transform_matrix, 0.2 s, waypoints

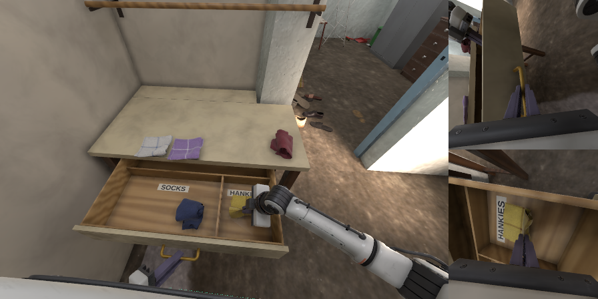R 422 -53 681, 24 25 -94, -97 -1 -25, 3. L 238 177 658, 72 -42 -55, -61 -1 -79, 11. Base. Head 6 49. Camera 149 7 1355, 66 7 -75, 10 -100 0
right matrix: 0.069 -0.969 0.236 0.422 -0.967 -0.007 0.255 -0.053 -0.245 -0.246 -0.938 0.681; gripper: 0.003
left matrix: -0.324 -0.609 0.724 0.238 -0.910 -0.010 -0.415 0.177 0.260 -0.793 -0.550 0.658; gripper: 0.011
base: 0.000 0.000 0.000
head: 0.099 0.850

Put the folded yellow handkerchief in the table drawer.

right matrix: 0.066 -0.972 0.224 0.410 -0.966 -0.006 0.257 -0.052 -0.249 -0.233 -0.940 0.669; gripper: 0.000
left matrix: -0.329 -0.619 0.713 0.231 -0.908 0.001 -0.419 0.182 0.258 -0.785 -0.563 0.660; gripper: 0.000
base: 0.001 0.000 0.000
